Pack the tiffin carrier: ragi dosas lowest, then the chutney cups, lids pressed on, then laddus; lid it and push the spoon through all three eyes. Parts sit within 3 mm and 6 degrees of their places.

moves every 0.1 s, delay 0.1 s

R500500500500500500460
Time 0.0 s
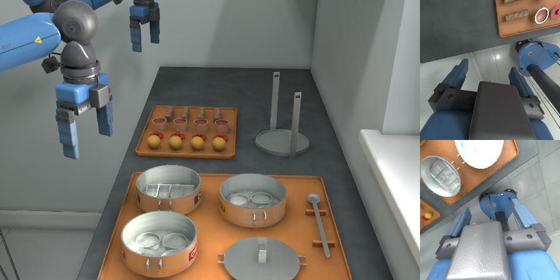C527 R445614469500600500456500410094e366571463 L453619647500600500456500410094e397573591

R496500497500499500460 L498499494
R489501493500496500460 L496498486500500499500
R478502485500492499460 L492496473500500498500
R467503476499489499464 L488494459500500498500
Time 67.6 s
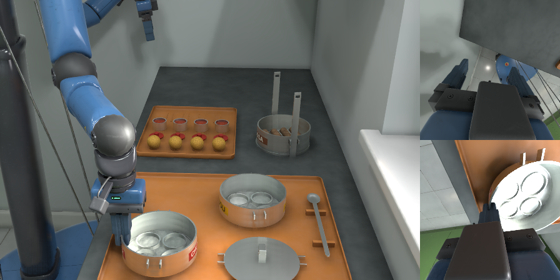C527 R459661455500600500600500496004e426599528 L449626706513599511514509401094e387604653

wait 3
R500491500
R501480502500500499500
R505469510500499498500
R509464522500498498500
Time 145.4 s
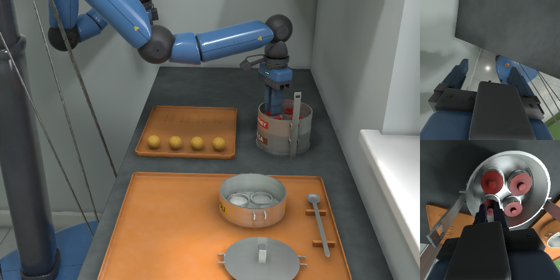C527 R547646581500600500545500411019e468593567 L449635706513599511514509401094e387612653

R499510500
R499514499
R499517499
R499519499
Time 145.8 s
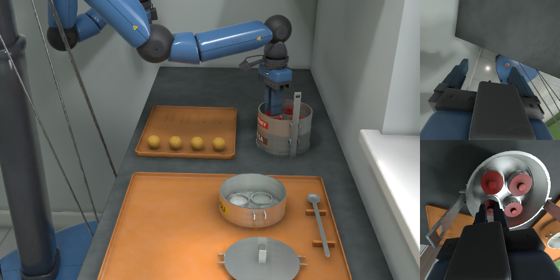C527 R547646581501600500545499411019e469593567 L449634706514598511514509401094e387612653

hold
hold
hold
R500508500
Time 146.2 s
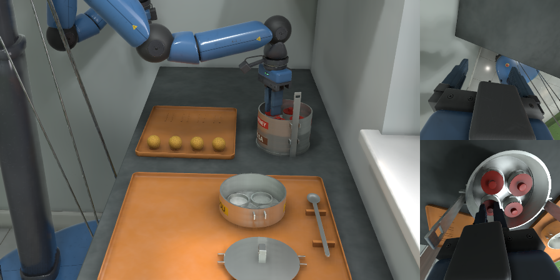C527 R547647581501600500545499411019e469593567 L448634706514598511514509401094e386612653

R500498499500500501516
R500490500
R499481500500499500500
R497469498500493499500
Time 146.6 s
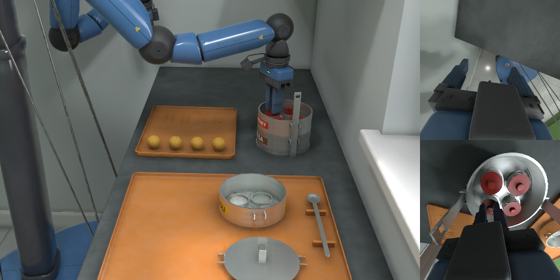C527 R547644581500600500545500411020e469594567 L450635706513599511514509401094e387613653

R494463494500488498500
R487475483500484498500
R480492473500482498500
R478501468500483499500
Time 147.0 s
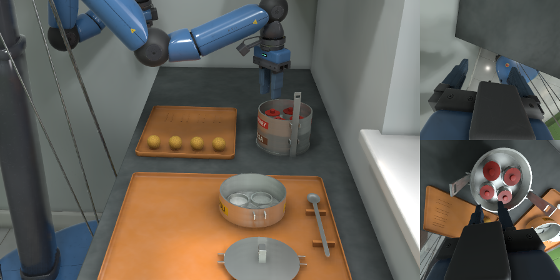C527 R543632576503600500562498421035e467595565 L449634706513599511514509401094e387612653

R478503469499485499500
R483502478499489499500
R489501488500493499500
R495500495
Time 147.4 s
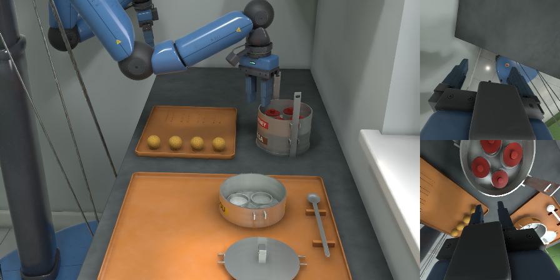C527 R534633565505600500576496435035e457602560 L449634705513598511514509401094e387612653

R499500498
hold
hold
hold
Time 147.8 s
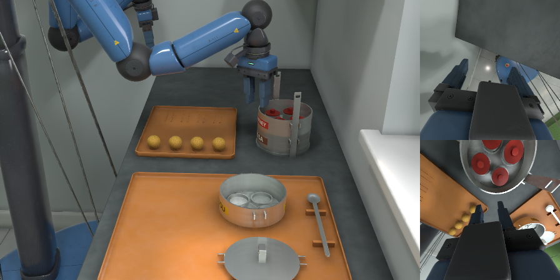C527 R534633564505600501577496437035e456602559 L450635706513599511514509401094e387612653

B499494500
B497484500
B495472500
B494463499
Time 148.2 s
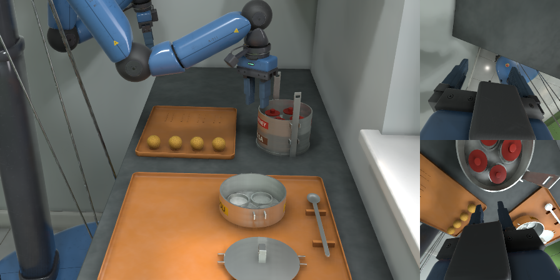C527 R534633561505600500577496437035e456602556 L449635702513599510514509401094e387612650

B492456499
R500501496 B492454499
B492454500
B492457500
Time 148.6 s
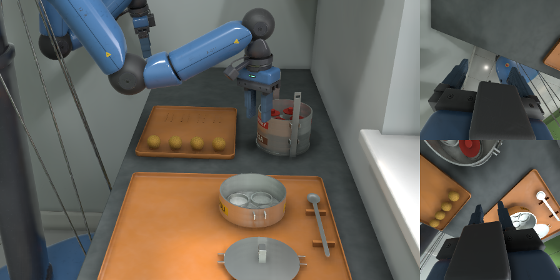C527 R533633539505600501577497436035e455602537 L449634681513598511513510401094e386612632

B493463500
B495472500
B497482500
B499492499
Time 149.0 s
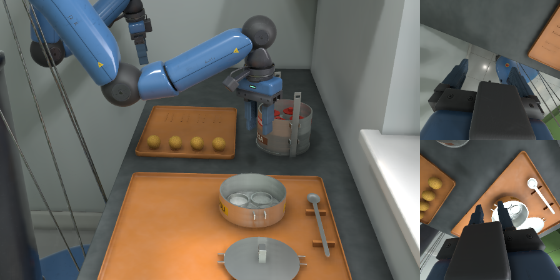C527 R532633523505600501577497436035e454602520 L448634665513598511513510401094e385612615

hold
hold
hold
hold
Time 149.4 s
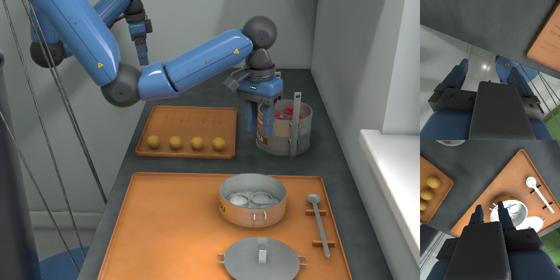C527 R532633523505600500577496436035e454602518 L448635665513599511513509401094e385612613

hold
hold
hold
hold
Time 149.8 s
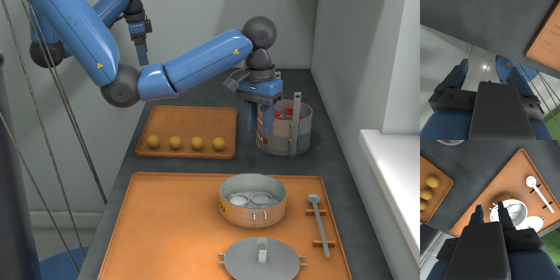C527 R532633522505600501577497436035e454602518 L448634664513598511513509401094e385612613

hold
R499501496500497500500
R497503489500492500500
R490507481499487499500
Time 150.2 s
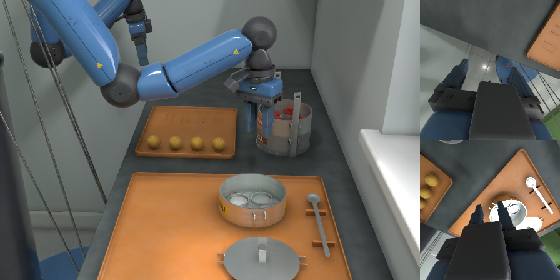C527 R531633522505600501579496439035e454602518 L448635665513599511513509401094e385612613

R483509476499484499500
R479510474499482500500
R479510473499482501500
R479511473499482501500
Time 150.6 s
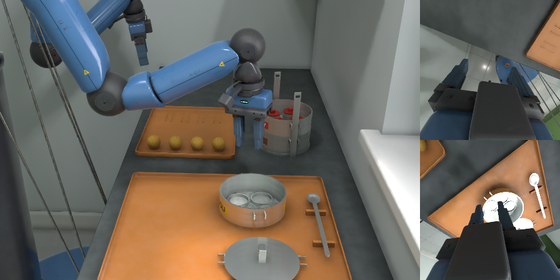C527 R524637511505600501592495461035e447606514 L448634665513599511513509401094e385612613

R479511473499482501500
R479510473499481502500
R479510474498481502500
R481510475498483502500
